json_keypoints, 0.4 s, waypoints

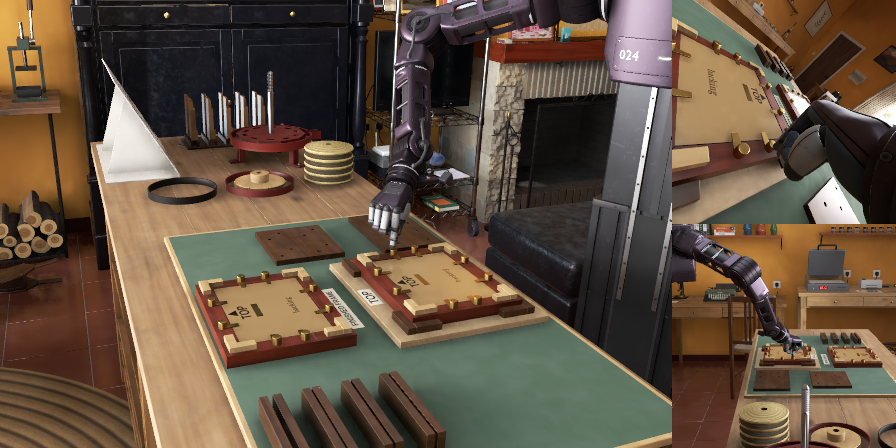R 446 -292 66, 25 9 -96, 91 33 27, 0, tips 18 37 67, 15 38 104, 5 37 63, -8 34 56, -19 32 50. Base. Camera 1423 482 568, -68 -64 -35, -69 72 2
{"arm": {"points": [416.1, -301.9, 181.9, 437.1, -294.8, 63.6, 455.3, -288.2, 68.9], "thumb": [18.1, 36.8, 67.4], "index": [15.1, 37.8, 103.7], "middle": [5.2, 36.6, 62.6], "ring": [-8.1, 33.9, 55.8], "little": [-18.9, 32.3, 50.1]}, "base": [0.0, 0.0, 0.000]}

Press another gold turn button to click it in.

{"arm": {"points": [412.6, -301.3, 164.6, 432.9, -294.3, 46.1, 451.1, -287.7, 51.3], "thumb": [18.1, 37.2, 67.2], "index": [14.7, 40.7, 104.5], "middle": [5.3, 36.4, 63.0], "ring": [-8.1, 33.9, 55.7], "little": [-18.8, 32.4, 50.6]}, "base": [0.1, -0.1, 0.000]}
